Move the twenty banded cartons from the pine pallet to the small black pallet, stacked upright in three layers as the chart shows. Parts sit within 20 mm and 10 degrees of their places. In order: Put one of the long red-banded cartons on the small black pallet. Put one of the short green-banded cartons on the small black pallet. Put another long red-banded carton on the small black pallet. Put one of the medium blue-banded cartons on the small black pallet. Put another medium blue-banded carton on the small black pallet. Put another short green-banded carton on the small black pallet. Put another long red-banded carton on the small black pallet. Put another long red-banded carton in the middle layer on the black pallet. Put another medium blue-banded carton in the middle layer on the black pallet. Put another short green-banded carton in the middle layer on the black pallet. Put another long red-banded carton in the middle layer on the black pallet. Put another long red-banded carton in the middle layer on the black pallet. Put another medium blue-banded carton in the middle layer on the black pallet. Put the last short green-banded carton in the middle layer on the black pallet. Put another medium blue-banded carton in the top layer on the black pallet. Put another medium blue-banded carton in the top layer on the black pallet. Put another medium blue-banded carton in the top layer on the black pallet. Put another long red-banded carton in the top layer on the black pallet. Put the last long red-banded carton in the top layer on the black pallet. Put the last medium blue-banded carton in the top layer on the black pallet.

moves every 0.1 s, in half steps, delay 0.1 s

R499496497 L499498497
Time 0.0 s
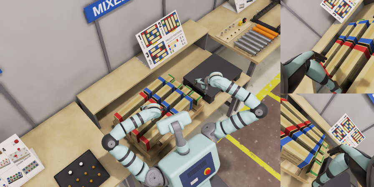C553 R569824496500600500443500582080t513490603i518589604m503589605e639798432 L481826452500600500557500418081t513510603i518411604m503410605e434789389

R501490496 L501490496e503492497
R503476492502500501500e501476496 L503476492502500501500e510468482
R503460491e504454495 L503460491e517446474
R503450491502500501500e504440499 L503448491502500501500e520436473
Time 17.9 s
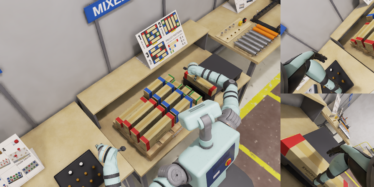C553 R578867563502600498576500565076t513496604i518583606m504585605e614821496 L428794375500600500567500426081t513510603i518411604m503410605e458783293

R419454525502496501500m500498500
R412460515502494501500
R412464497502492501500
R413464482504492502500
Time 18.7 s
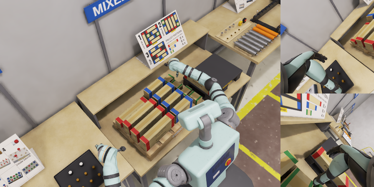C553 R540853556500600501569500572074t512495605i518582605m504583605e587819498 L427794375500600500567500426081t513510603i518411604m503410605e459783293

R468502460
R483512476
R495508488
hold
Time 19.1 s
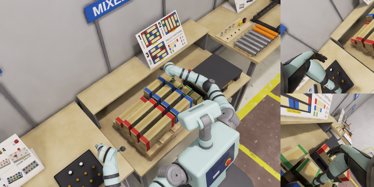C553 R536855552500600501569500572074t512495605i518582605m504583605e585820498 L427794375500600500567500426081t513510603i518411604m503410605e459783293

hold
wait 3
R504498500
hold
R504498497
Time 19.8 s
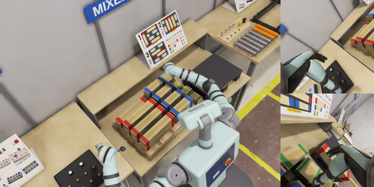C553 R537855552500600500569500572074t512495605i518582605m504583605e585821498 L427794375500600500567500426081t513510603i518411604m503410605e459783293

hold
hold
R501512498498498499500t500502500i500498500m500498500
R501530498t500505501i500496501
R503550499t501516501i499489501m500494500
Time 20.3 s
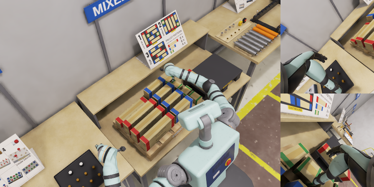C553 R537859552500600499568500573071t512497605i518581605m504581605e585822497 L427794375500600500567500426081t513510603i518411604m503410605e459783293

R503566499t500503500i500497500m500499500
R503572499t500511500i500493500m500495500
R502570496t500493499i500506499m500502500
R504554497t500493499
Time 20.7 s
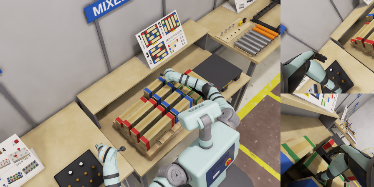C553 R537875552501600499568500573057t513506605i518574606m504577605e584829495 L427794375500600500567500426081t513510603i518411604m503410605e459783293

R501536498
R503516499
hold
hold
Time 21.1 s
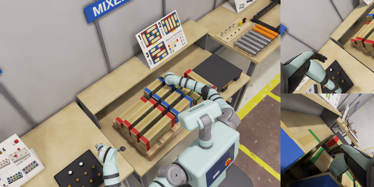C553 R537880552500600500568500573069t513498604i518580605m504580605e584831494 L427794375500600500567500426081t513510603i518411604m503410605e459783293

hold
Rt500506500i500493500m500494500
Rt500511500i500488500m500489500
Rt500512500i500487500m500488500
Rt500512500i500488500m500488500
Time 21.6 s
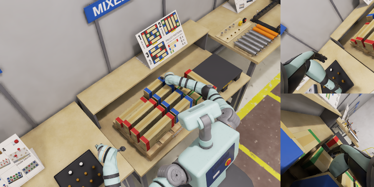C553 R537880552500600500568500573054t513505604i518571605m504571605e584831494 L427794375500600500567500426081t513510603i518411604m503410605e459783293

Rt500508500i500495500m500499500
Rt501525497i500486499m500495499
Rt503541490i499476495m500490497
Rt504544487i499472494m500487497
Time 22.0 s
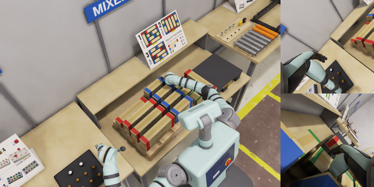C553 R537880552500600500568500573051t512507605i518571605m504571605e584831494 L427794375500600500567500426081t513510603i518411604m503410605e459783293

R501488498t504544486i499470492m500484496
R501474498
R503448499i500469492
R504420497e505468513
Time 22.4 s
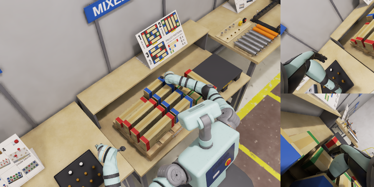C553 R537872552500600500568500573050t512508605i518570605m504571605e585829495 L427794375500600500567500426081t513510603i518411604m503410605e459783293

R510408498500498500500e511460514
R522408500500494500500
R545418504500486500500
R573436507498474499500
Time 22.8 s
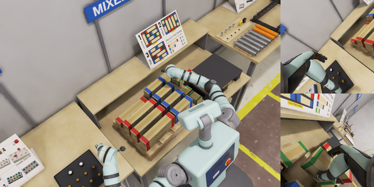C553 R542856553500600500564500577050t512508605i519570605m504571605e592821498 L427794375500600500567500426081t513510603i518411604m503410605e459783293

R587450509498466499500
R587460509500464500500
R581468508500464500500
R574474507498464499500
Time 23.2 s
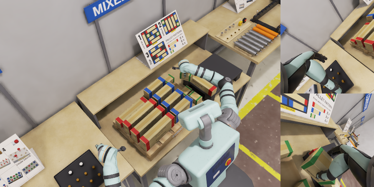C553 R560847554500600500541500591050t512508605i519570605m504571605e615817497 L428794375500600500567500426081t513510603i518411604m503410605e459783293

R570478508498464499500
R568482507500464500500
R568486507500464500500
R566490506500464500500
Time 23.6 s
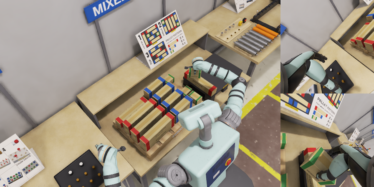C553 R575844556500600500514500599050t512508605i519570605m504571605e633811491 L428794375500600500567500426081t513510603i518411604m503410605e459783293

R566494506500464500500t505543485
R564500505498464499500e555478465
R564504505498464499500e548490466
R564508505500464500500
